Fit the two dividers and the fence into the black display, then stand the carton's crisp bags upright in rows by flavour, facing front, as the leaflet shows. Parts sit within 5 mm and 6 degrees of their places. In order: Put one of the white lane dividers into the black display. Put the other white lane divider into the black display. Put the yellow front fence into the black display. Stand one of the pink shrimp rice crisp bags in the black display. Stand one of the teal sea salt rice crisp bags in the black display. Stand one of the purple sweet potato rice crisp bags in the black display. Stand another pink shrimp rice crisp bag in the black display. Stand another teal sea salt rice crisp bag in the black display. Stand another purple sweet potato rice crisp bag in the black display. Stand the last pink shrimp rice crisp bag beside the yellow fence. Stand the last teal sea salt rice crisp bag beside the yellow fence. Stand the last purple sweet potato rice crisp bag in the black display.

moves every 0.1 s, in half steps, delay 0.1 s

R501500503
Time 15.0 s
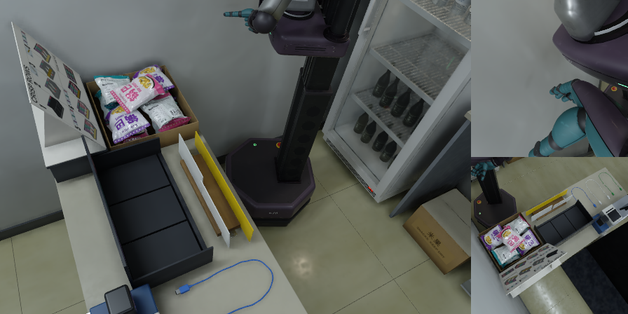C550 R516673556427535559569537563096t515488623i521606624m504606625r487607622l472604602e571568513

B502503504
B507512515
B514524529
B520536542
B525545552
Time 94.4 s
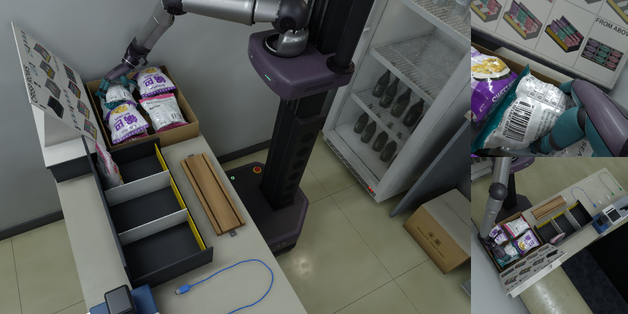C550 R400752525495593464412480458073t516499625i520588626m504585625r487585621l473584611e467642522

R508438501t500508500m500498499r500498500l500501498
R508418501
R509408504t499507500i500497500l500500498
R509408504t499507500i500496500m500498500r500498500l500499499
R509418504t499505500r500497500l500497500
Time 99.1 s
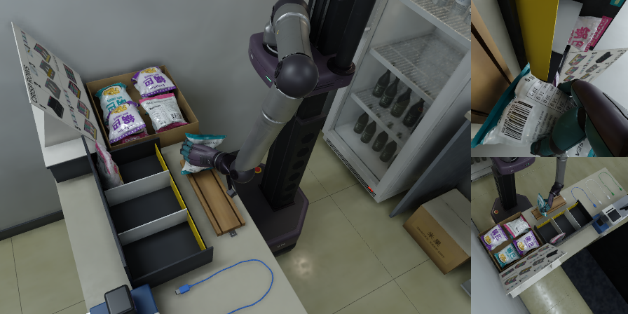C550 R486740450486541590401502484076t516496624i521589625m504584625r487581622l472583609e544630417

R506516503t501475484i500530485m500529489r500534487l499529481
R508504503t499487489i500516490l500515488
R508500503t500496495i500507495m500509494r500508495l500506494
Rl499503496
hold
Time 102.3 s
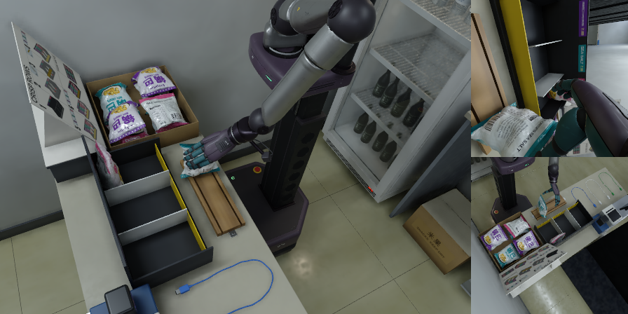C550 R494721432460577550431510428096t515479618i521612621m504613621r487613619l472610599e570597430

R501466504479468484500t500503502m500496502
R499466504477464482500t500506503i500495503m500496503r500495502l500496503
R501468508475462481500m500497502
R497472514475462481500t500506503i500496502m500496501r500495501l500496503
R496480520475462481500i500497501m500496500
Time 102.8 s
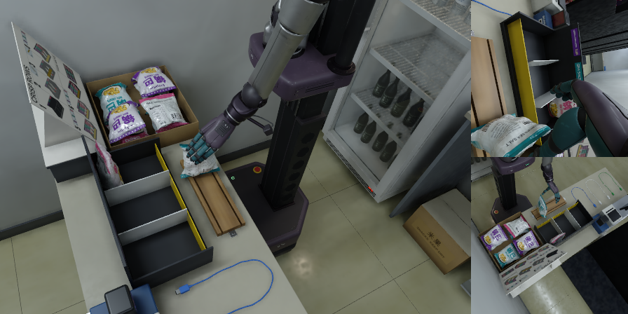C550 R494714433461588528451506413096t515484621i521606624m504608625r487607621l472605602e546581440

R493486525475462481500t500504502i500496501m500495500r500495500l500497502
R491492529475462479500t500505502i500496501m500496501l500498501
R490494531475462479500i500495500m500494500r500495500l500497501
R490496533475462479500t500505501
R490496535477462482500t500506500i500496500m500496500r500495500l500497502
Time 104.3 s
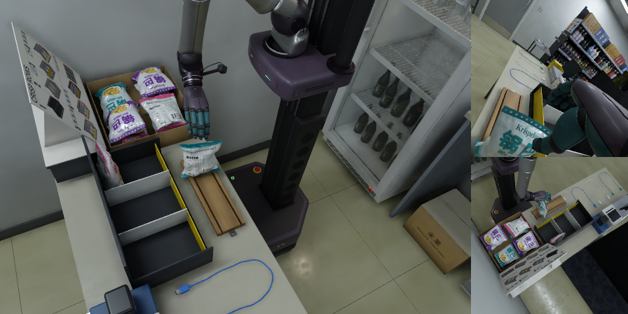C550 R489711448507592461524461411070t515503625i520588625m504589625r487588621l472591609e487589478

R497500514491484492500t500501500i501500500m500500501
Rt500504500i500497500m500499500
R500498502t500501500i501500500
Rt500503500i500498500
Rt499500500i500501500
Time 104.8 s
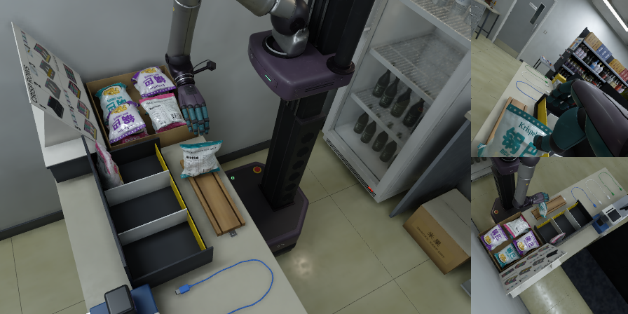C550 R488711450517588456532453418063t515508625i521585625m504586626r487586621l472588610e483594479

R502500500t500502500i500497500m500496500r500496500l500499500
R503522492500506500500t500502500i500498500m500499500l500496500
R506552481500514500500m500498500r500498500l500497500
R506574477500514500500t500504500i500495500m500495500r500496500l500497499
R506582479500510500500t500504500m500495500r500495500l500497499
R507576483500506500500t500504500i500495500m500495500l500497500
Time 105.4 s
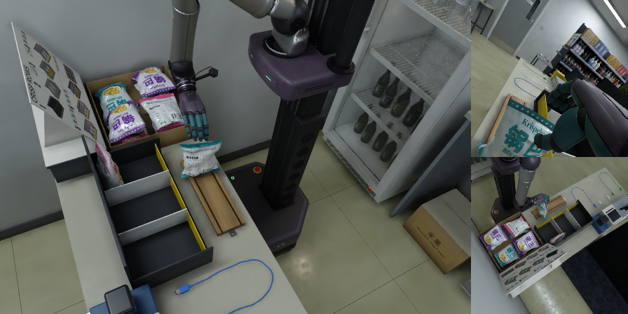C550 R488716448515588456528453416058t515510625i521582625m504583625r488583621l472584610e479600478

R506564487t500507500i500493500m500493500r500493500l500492500
R505544493t500511500i500488500m500488500r500488500l500487500
Rt500511500i500488500m500488500r500488500
R502508500t500511500i500488500m500488500r500488500l500488500
Rt500511500i500494500m500490500
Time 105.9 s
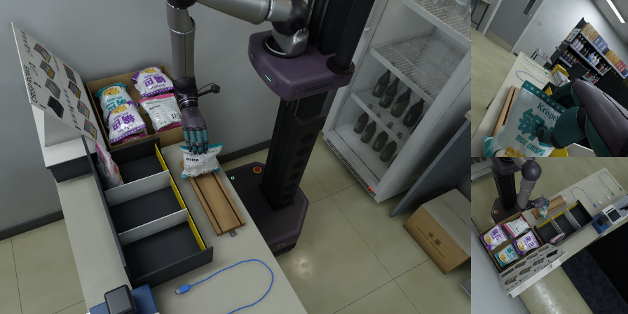C550 R489730445514588455525453415036t515520625i521570626m504571625r488571622l473573609e474611477

Rt500511500i500494500m500494500r500495500
Rt500506499i500495499m500495499r500496500l500496500
Ri500498500m500498500r500494500l500495500
Rt500508498i500496499m500496499r500492500l500492500
Rt500511497i500495499
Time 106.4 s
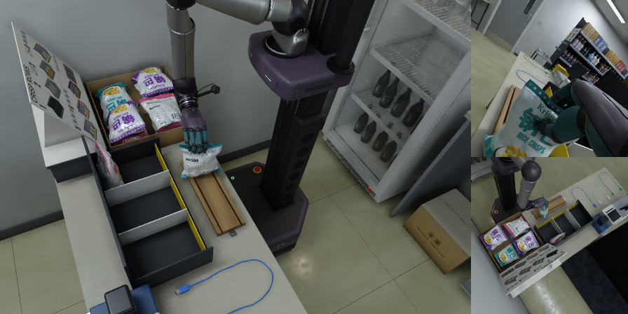C550 R489730445514588455525453415016t515530625i521561626m504560626r487561622l473563609e474612477

hold
Rm500498499
hold
hold
R502464502500504500500
R500428500500508500500l500499500
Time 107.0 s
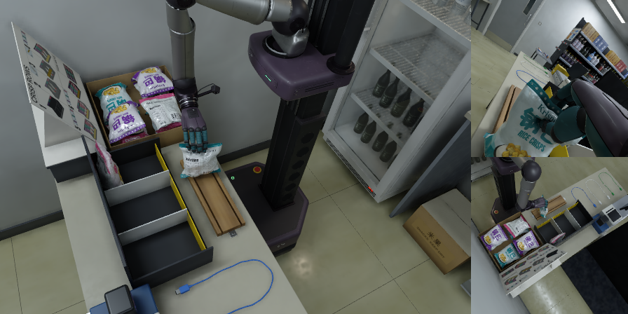C550 R489730445514588455525453415008t515535624i521558625m504557625r487554622l473556609e474612477

R496394489500514502500i499497499
R490386476500522502500m500499500
R476400451500532502500
R464424428500540502500i500497499r500499500
R455448414500544502500
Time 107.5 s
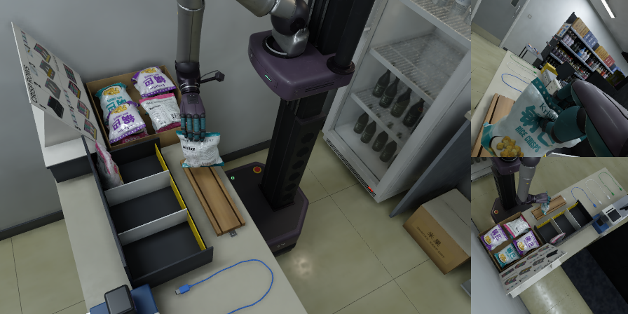C550 R487711441507589454515454413007t515535624i520558625m504557625r487554622l472555609e484592478

R449462411500546502500
R442472416502548502500
R435478421502548502500e535482466
R426486426502550502500
R418492428499550504500
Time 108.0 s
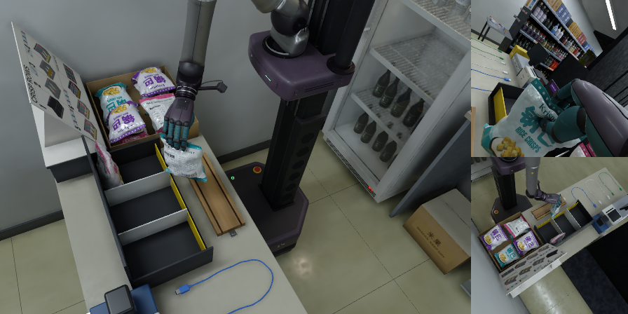C550 R474703422491589456485455412007t515535624i521558625m504556625r487553622l472555609e493583474

R411498433501550504500
R408502436501548504500
R408504436501548504500
R406504436501548504500
R406502436501548504500
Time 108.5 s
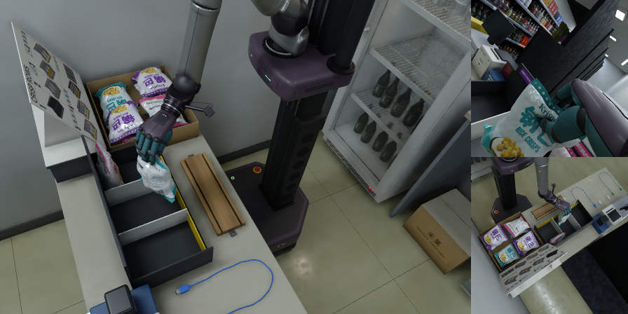C550 R455703408474589463456455422007t515535624i521558625m504556625r487553622l472555609e497585465

R407502440501548504500
R420502449502542502500
R438502460502532502500
R464500477500520502500
hold
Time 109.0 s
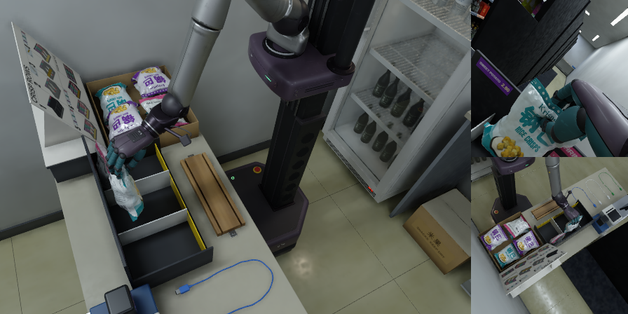C550 R436704396463589474434455440007t515535623i521558625m504556625r487553622l472555609e501591453

R494498499
hold
hold
hold
hold
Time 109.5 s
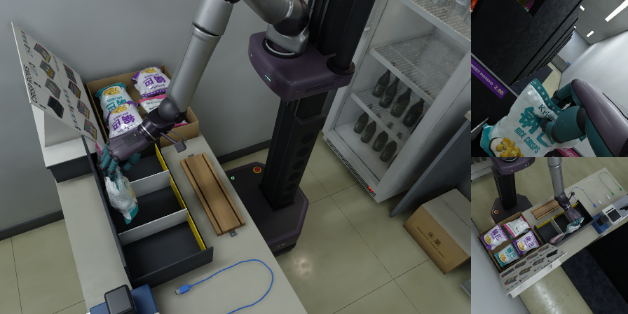C550 R434704394461589475432454443007t515535623i521558625m504556625r487553622l472555609e502592450

hold
hold
hold
hold
hold
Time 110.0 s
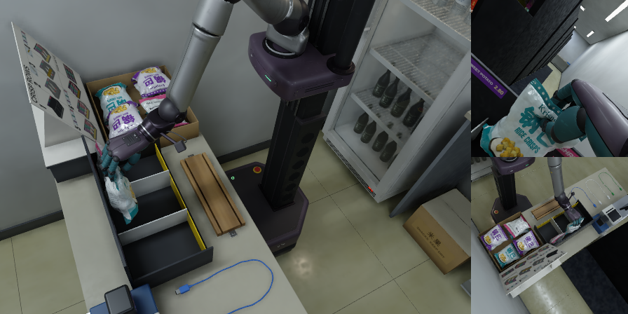C550 R434704394461589475432454443007t515535623i521558625m504556625r487553622l472555609e502592450

R504498503502500502500
R507498495510500510500
R513496486519498520500
R518494479525498529500
R520496477529498532500
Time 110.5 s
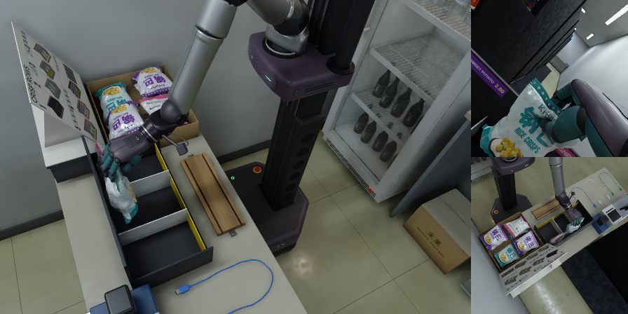C550 R434704393457588480434454440007t515535623i521558625m504556625r487553622l472555609e506593447

R518510481525498529500
R515528484520500522500
R513540482512500514500
R515544476e522552459
R514548480500500502500
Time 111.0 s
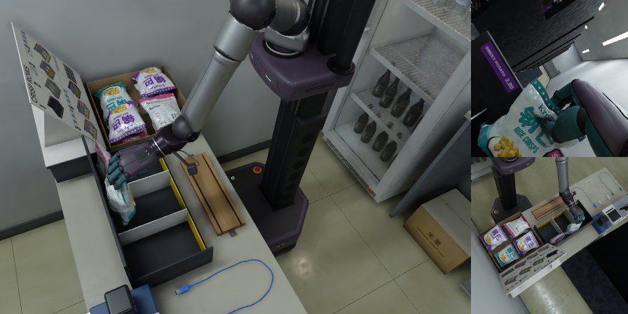C550 R437707389442581493444454432007t515535623i521558625m504556625r487553622l472555609e517600435

R508552491494500499500
R495558515485500493500t500505499
R481560535476500487500
R476560544472500485500
R478558543474500487500
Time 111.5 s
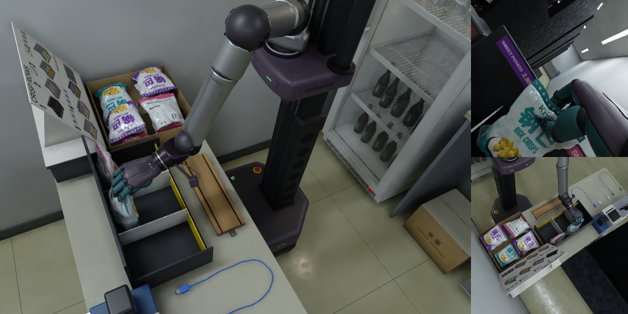C550 R437719388443582488442451435006t516536624i521558625m504557625r487553622l472555609e513610432

R484552530481500491500t500500499i500502500m500503500r500505500l499505501
R491546515t500491501i500510501m500512501r500512500l499510501
R497528506t499485500i500515500m500514500r500517500l499516500
R501514504t499485500i500514500m500514500r501512499l501517499
Rt500488500r500510500
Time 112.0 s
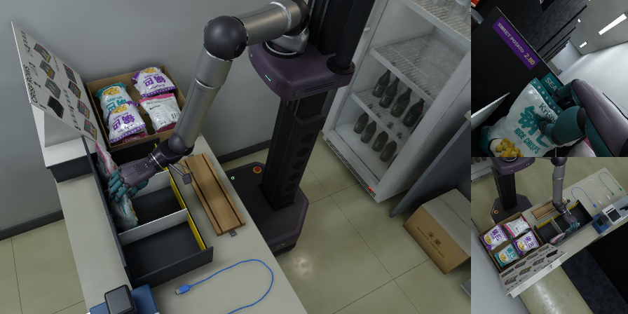C550 R434730393449583478439447441017t516531624i521563626m504563625r487561622l471562610e503619435

Rt500492500i500503500r500506500l501507499
Rt500494500
R500500502t500496500
hold
Rt501498501i500501500m500501500r500501500l500501500
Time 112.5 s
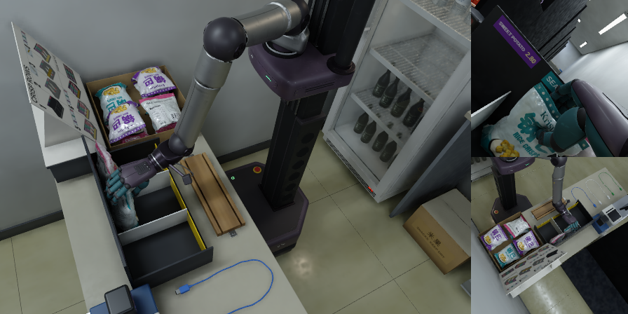C550 R434731393449583478439447441042t515517624i521574625m504574625r487574622l472577609e502619435

R503484505t501499501
R509460508t501499501i500502500m500502500r500502500l500502500
R515438509m500502500r500502500
R519426509i500502500m500502500r500502500l500502500
R524418513t500496500i500506500m500506500r500506500l500504500
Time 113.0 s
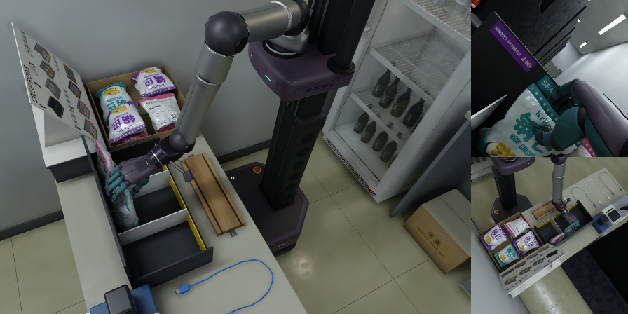C550 R435726394449583478439447441046t515515625i521576625m504576625r487576622l472579609e504614436

R529414518t500501500i500502500m500502500r500502500l500503500
R531422520t500495500i500507500m500507500r500507500l501504500
R527438517
R518462513
R509480508l500502500
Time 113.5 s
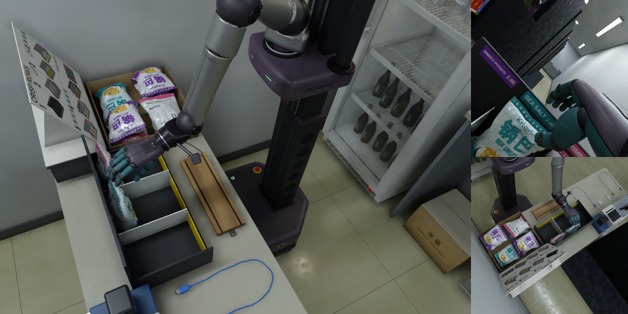C550 R440711396449583478439447441054t515512625i521582625m504582625r487582622l473583609e509599440

Rl499502500
Rl499502500
hold
Rl500501500
hold
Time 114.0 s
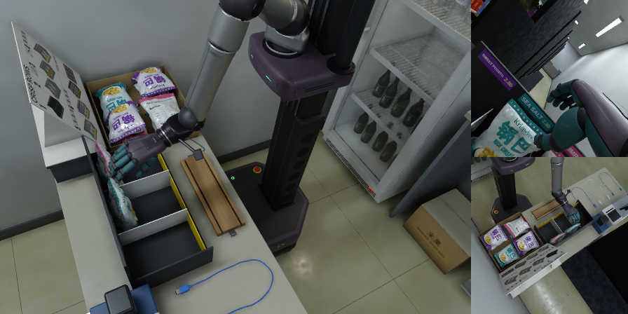C550 R442707397449583478439447441060t515509625i521584625m504584625r487585622l472586609e510596441

hold
R504498533502502498500t500497500i500503500m500503500r500503500
R508496569507504497500t500494500i500506500m500506500r500506500l500506499
R510494601509506494500
R511494618512508492500t500494499i500506500m500506500r500506500l500505499
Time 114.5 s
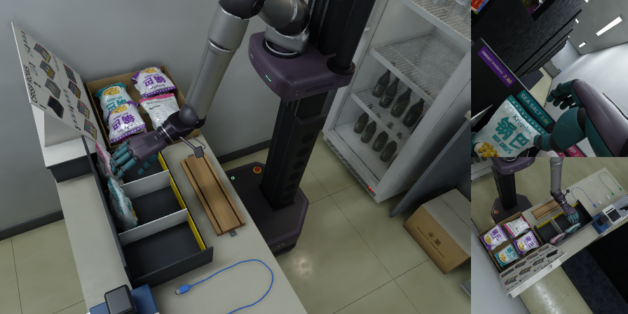C550 R442707401449584480438448441065t515507625i521587625m504587625r487587622l472588609e510595442

R512496626512510492500t500495499i500505500m500505500r500505500l500503499
R511496628512510492500t500493500i500506500m500506500r500507500l500505498
R511496630514510492500t500494500i500505500m500505500l500505498
R513496630514510492500t500495500i500504500m500504500r500504500l500504498
R513496630514510492500t500495500i500505500m500505500r500505500l500504498
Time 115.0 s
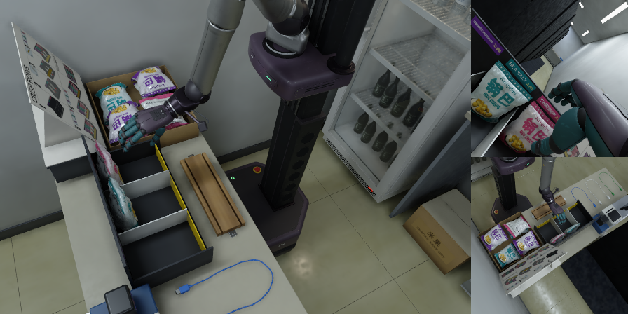C550 R445706428453588491432457441084t515497624i521596626m504596625r487597622l472597606e508588450

R513496630512510492500t500494500i500505500m500506500r500506500l500504498
R513496630512510490500t500494499i500505499m500507500r500507500l500506497e485480540
R513496630512510490500t500495499i500504499m500506500r500506500l500505497
R513496628514510490500t500495498i500505498m500506499r500506499l500505497
R513496630514510492500t500497499r500504498
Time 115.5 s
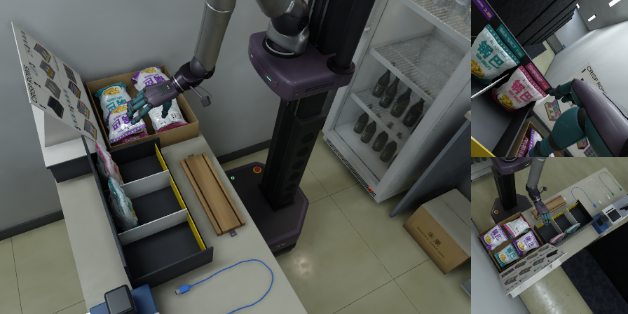C550 R448706456458591502425467443096t515489623i521602625m504605625r487606622l472603603e504583459

R511496630514510492500t500494497i500508496m500506497r500505497l500504497
R511498630514510492500i500507496m500505497r500505497l499505496
R507500629514510492500t500493496i500512494m500506496r500506496l499507495
R505504629514510492500t500496497i500507496m500503498r500503498l500504497
R495514627512510492500t499494496i500510494m500506496r500505496l500507495
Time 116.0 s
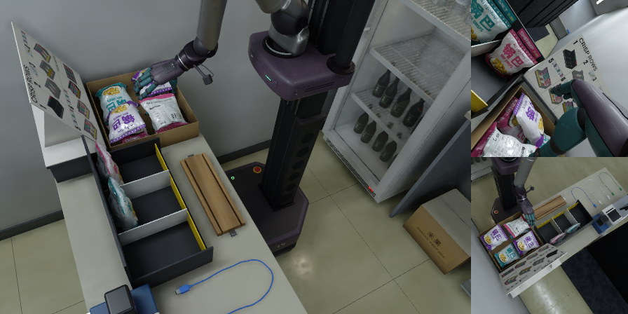C550 R450706484464592514419477446096t515482620i521609623m504612622r487613618l472607600e499580469

R487524626512510490500t500496497i500509494m501506496r500506496l500506495
R476534622512510492500t498495497i500509494l499506495
R468540618514510492500t500497498i500508494m500503498r500504498l499504496
R459548611512508492500t500496498i501508494m500502499r500503498l500503497e441558536
R454554606511508494500i501505495m500503498l499503497e441564536
